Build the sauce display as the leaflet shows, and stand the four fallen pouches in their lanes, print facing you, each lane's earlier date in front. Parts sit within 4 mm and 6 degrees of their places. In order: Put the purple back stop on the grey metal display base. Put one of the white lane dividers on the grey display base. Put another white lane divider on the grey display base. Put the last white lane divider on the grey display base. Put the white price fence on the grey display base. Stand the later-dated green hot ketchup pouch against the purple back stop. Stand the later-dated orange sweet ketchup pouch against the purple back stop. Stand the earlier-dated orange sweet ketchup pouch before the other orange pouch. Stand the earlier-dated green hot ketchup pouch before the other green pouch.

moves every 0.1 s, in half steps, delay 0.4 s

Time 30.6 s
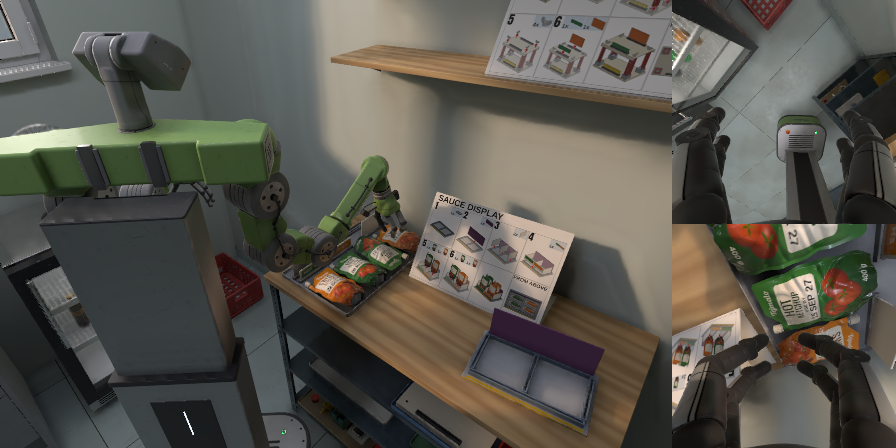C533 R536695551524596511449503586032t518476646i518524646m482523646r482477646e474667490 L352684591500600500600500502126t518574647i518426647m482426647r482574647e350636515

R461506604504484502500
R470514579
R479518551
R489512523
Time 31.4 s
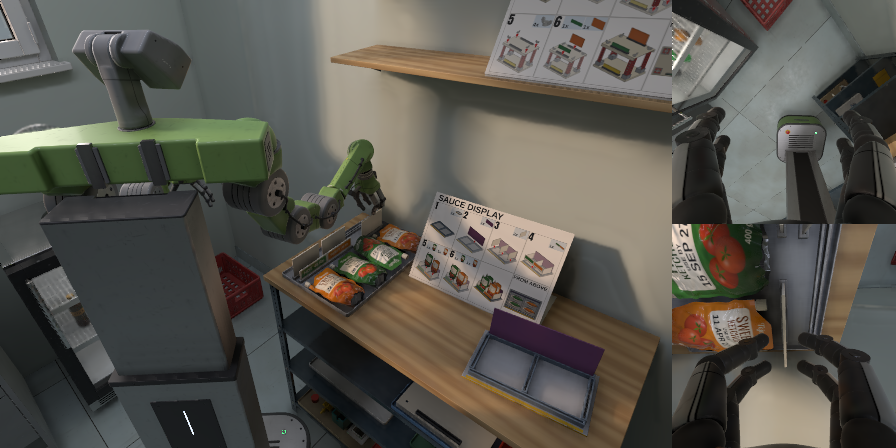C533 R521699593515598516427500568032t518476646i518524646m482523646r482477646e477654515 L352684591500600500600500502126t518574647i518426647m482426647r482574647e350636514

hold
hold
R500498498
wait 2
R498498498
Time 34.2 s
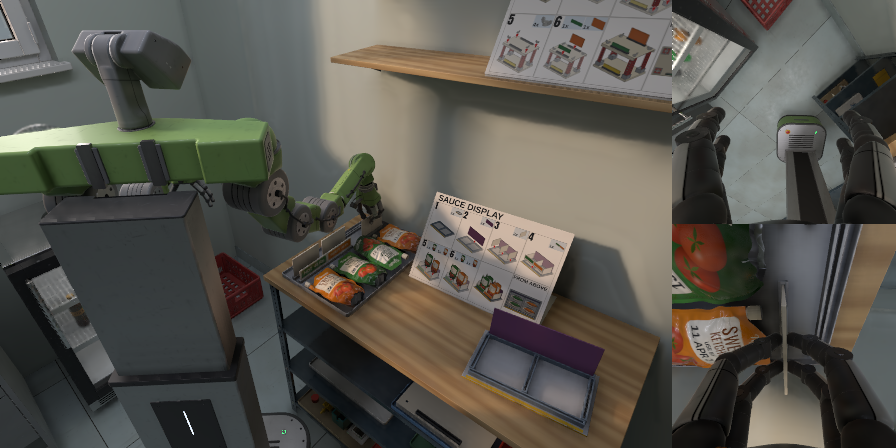C533 R522711594515597517426500568001t518492646i518509647m482509646r482493647e477657515 L352684591500600500600500502126t518574647i518426647m482426647r482574647e350636515

R439416487504482496500
R421418484510466495500
R409424481513454491500
R407430481513448489500
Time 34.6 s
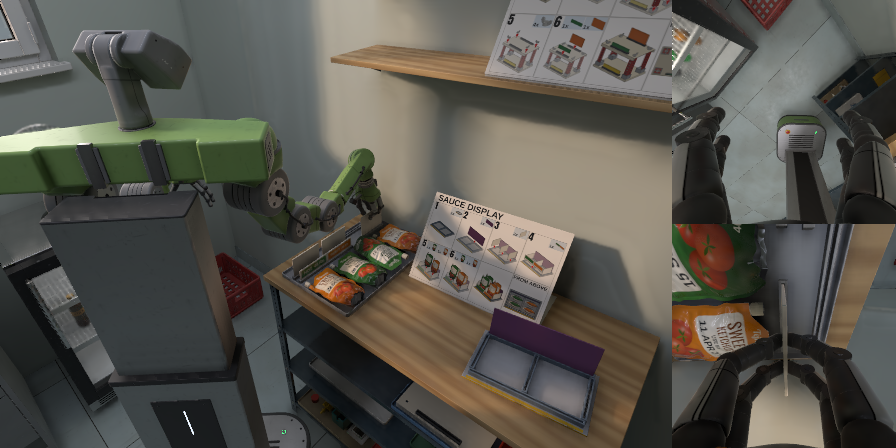C533 R521705593515597517426500567000t518494645i518508646m482508645r482494645e476656515 L352684591500600500600500502126t518574647i518426647m482426647r482574647e350636515

R405434481513448491500
R405436483513448491500
R409438483513450491500
R415442484510454493500
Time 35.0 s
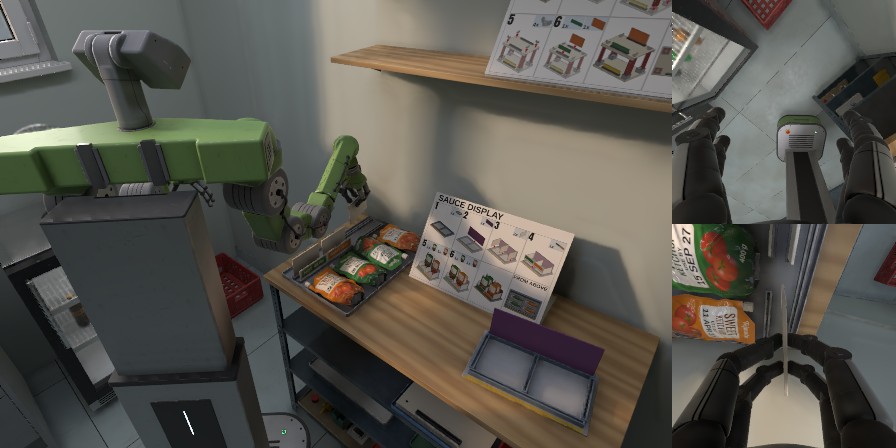C533 R506688591515595527413500550000t518494645i518508646m482508645r482494645e469659509 L352684591500600500600500502126t518574647i518426647m482426647r482574647e350636515

R429450486508464494500
R444462489504478496500
R464476492
R482488497
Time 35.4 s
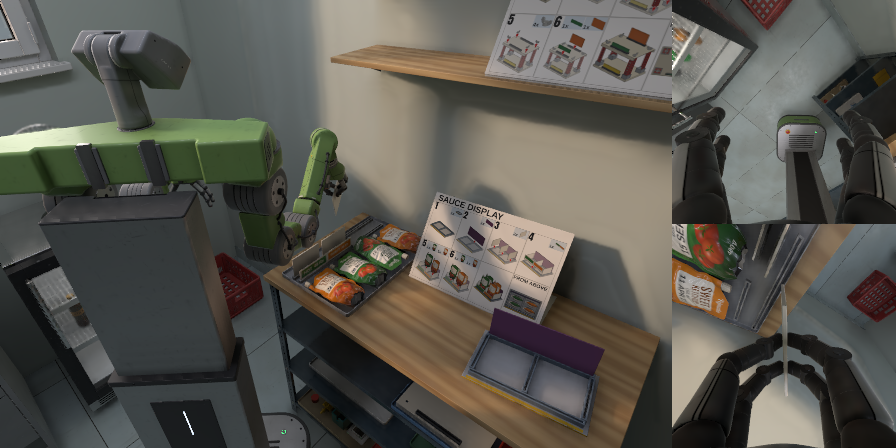C533 R487675588510591541401504516000t518494645i518508646m482508645r482494645e461661502 L352684591500600500600500502126t518574647i518426647m482426647r482574647e350636515

hold
hold
hold
B499498497
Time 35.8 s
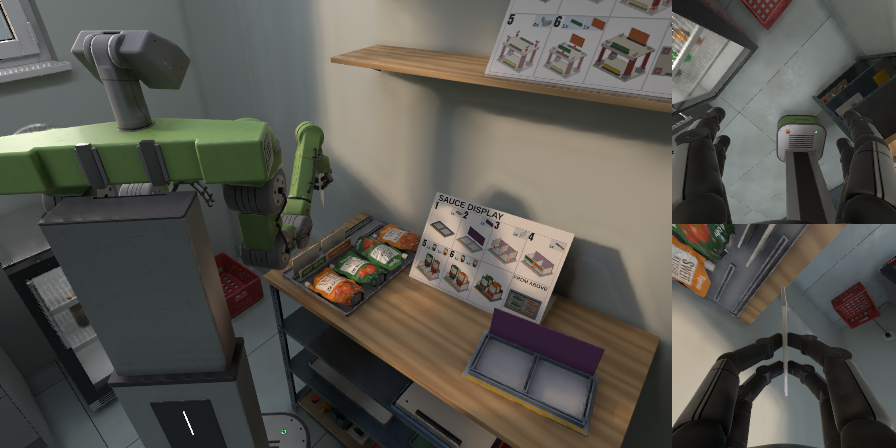C533 R475667586506589546400507499000t518494645i518508646m482508645r482494645e457660499 L352684590500600500600500502126t518574647i518426647m482426647r482574647e350636515

B496491488
B491482475
B485472462
B480463450
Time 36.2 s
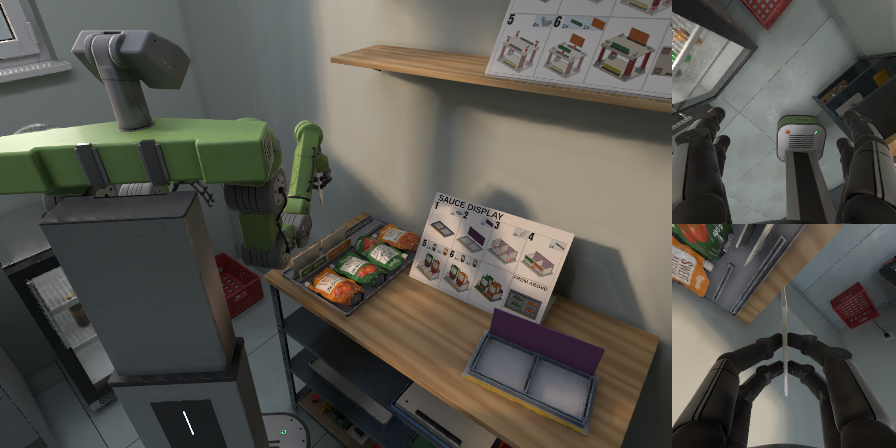C533 R474666586505589545400507499000t518494645i518508646m482508645r482494645e457660500 L352684591500600500600500502126t518574647i518426647m482426647r482574647e350636515

B476456440
B472451432
B469447426
Rr500531480 B468445423
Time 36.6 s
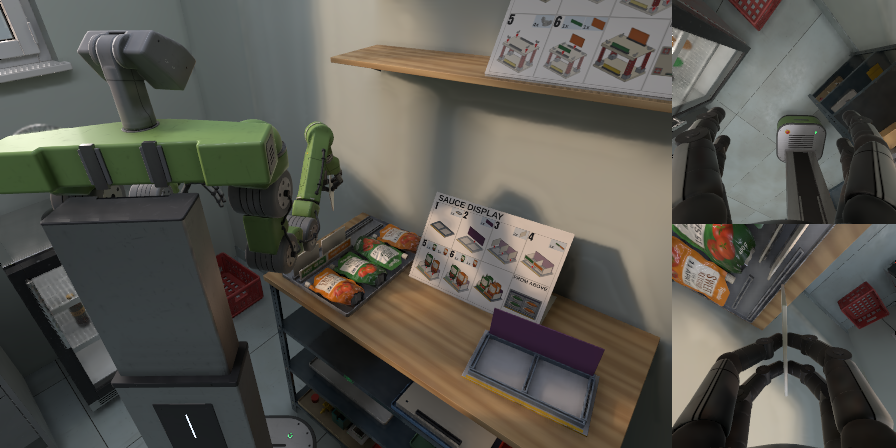C533 R489666578509589545400508505000t518494645i518508646m482508645r482494645e468660492 L367684591501600500600499496126t518574647i518426647m482426647r482574647e362636514

B468444421
B469445423
B470447426
B472452433
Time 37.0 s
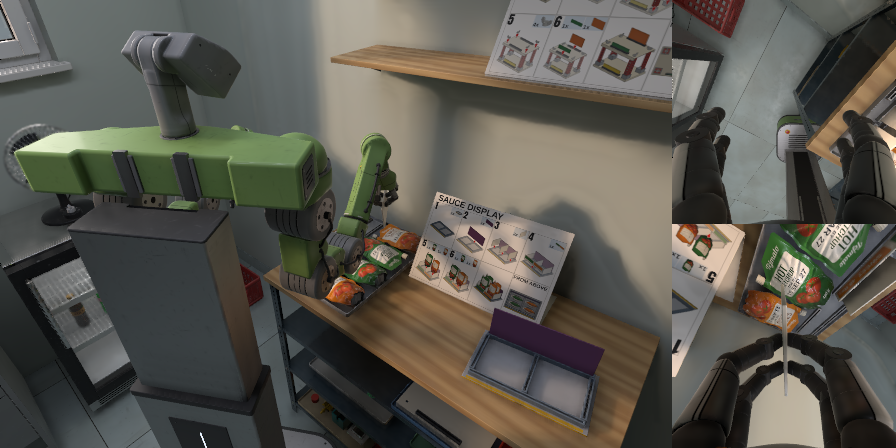C533 R536667546517589542403507524000t518494645i518508646m482508645r482494645e496660466 L418684581500600500597500477126t518574647i518426647m482426647r482574647e397636508

B476458441
R490494501500500498500 B481465450
B486474463
B491482476
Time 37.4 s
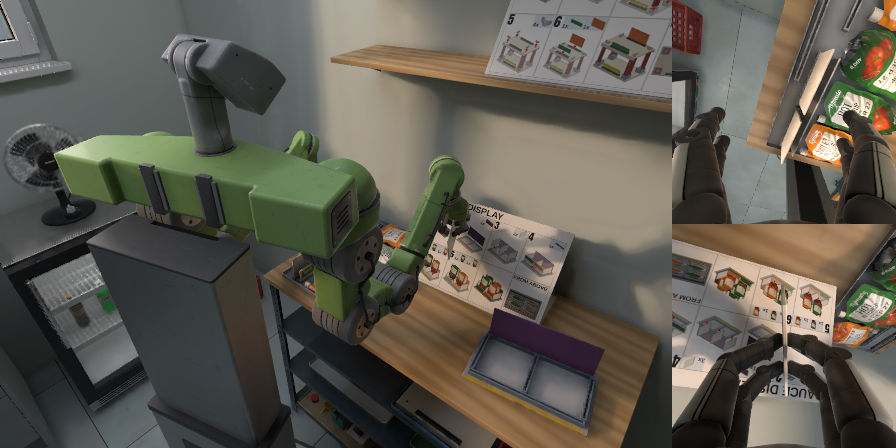C533 R579667498526589538411506545000t518494645i518508646m482508645r482494645e523660430 L473684559500600500589500455126t518574647i518426647m482426647r482574647e435636493

B496492489
hold
hold
hold
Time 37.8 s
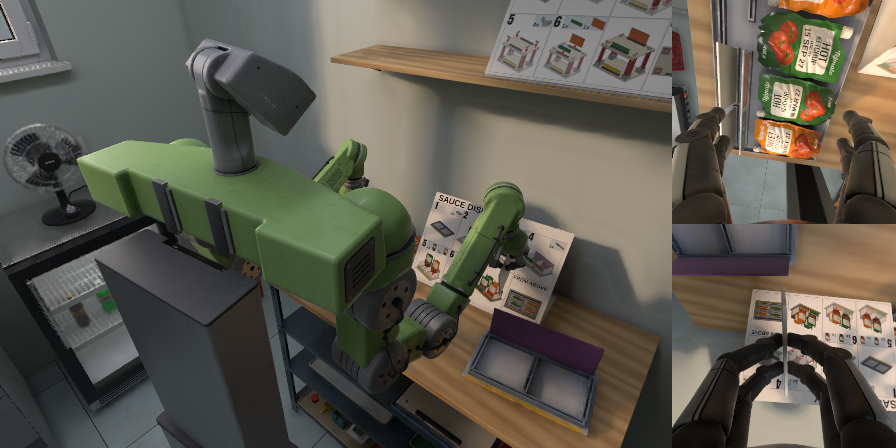C533 R601666461531589534419506558000t518494645i518508646m482508645r482494645e535660403 L505683538500600500582501442126t518574647i518426647m482426647r482574647e458636479

hold
R500498492
hold
hold
